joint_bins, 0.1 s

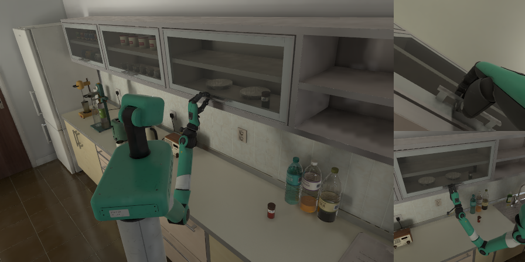R joints 15 29 115 -114 -20 85, 679 -251 658, 61 -72 34, -22 26 94, 7, tips 21 44 153, 30 70 155, 5 71 154. Camera -739 -195 1163, 90 1 -45, -3 -100 -7

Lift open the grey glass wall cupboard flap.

127 127 130 133 128 122 0 128 128 128 128 128 128 128 128 128
